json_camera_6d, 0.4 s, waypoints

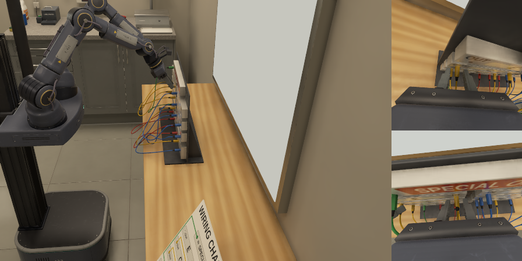R -122 -228 1730, 52 69 51, 14 51 -85, 30. L -151 -280 1935, 54 80 26, 14 22 -97, 30. Base. Camera 950, 4 -86 -51
{"right": {"position": [-0.122, -0.228, 1.730], "rotation": [0.844, -0.510, -0.167, 0.142, 0.513, -0.847], "gripper": 0.030}, "left": {"position": [-0.151, -0.280, 1.935], "rotation": [0.831, -0.556, -0.010, 0.135, 0.220, -0.966], "gripper": 0.030}, "base": [0.000, 0.000, 0.000]}

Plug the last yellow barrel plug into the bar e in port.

{"right": {"position": [-0.196, -0.261, 1.686], "rotation": [0.845, -0.510, -0.157, 0.152, 0.513, -0.845], "gripper": 0.030}, "left": {"position": [-0.175, -0.294, 1.929], "rotation": [0.831, -0.556, -0.014, 0.136, 0.227, -0.964], "gripper": 0.030}, "base": [0.000, 0.000, 0.000]}
